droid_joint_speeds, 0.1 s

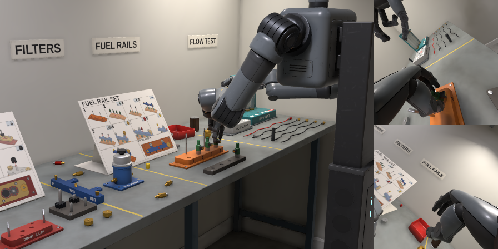R joints -13 45 -19 120 -17 -21 55, 551 -240 234, 61 13 -78, 76 17 62, 40, tips 17 18 123, 26 75 125, 6 75 125, -13 40 67. L joints 27 14 -51 89 39 -55 -19, 510 -101 74, 6 -4 -100, -31 95 -6, 31, tips 17 -23 123, 26 -71 124, 6 -71 124, -13 -40 65. Torso joints 826. Base. Camera -554 1482 544, 60 -77 -21, -79 -61 0

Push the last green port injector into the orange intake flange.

[0.00, 0.01, -0.01, 0.02, 0.00, -0.02, 0.00, 0.58, 0.000, 0.000, 0.000, 0.000, 0.000, 0.000, 0.000, 0.000, 0.000, 0.000, 0.000, 0.000, -0.02, 0.29, 0.03, 0.64, 0.31, -0.41, -0.16, 0.59, 0.001, 0.010, 0.001, 0.000, -0.013, 0.001, 0.000, -0.009, 0.000, 0.001, -0.003, 0.009, 0.000, 0.000, 0.000, 0.00]
